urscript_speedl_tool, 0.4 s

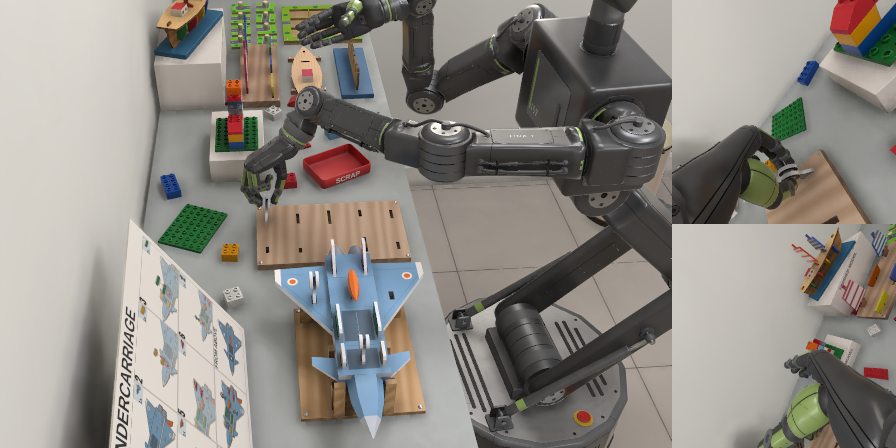R -17 738 1482, -60 -2 -80, -74 40 54, 96, tips 15 -12 123, 21 106 124, 4 106 125, -13 107 122, -28 104 102. L -127 1012 1265, 2 96 -28, 100 1 10, 14, tips 15 -31 124, 24 -59 126, 6 -61 125, -10 -40 66, -21 -39 59. Base. Camera 1081, 1 65 76, 100 -2 0

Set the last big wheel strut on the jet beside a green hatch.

speedl(in_tool([0.000, 0.000, 0.000, 0.00, 0.00, 0.00]), a=5) # right
rq_move(0) # right
set_thumb([0.000, 0.000, 0.000]) # right
set_index([0.000, 0.000, 0.000]) # right
set_middle([0.000, 0.000, 0.000]) # right
set_ring([0.000, 0.000, 0.000]) # right
set_little([0.000, 0.000, 0.000]) # right
speedl(in_tool([-0.004, -0.001, -0.014, 0.00, 0.00, 0.00]), a=5) # left
rq_move(255) # left
set_thumb([0.000, -0.009, -0.001]) # left
set_index([-0.001, 0.007, -0.002]) # left
set_middle([0.000, 0.004, -0.001]) # left
set_ring([0.000, 0.000, 0.000]) # left
set_little([0.000, 0.000, 0.000]) # left
set_base([0.000, 0.000, 0.000])
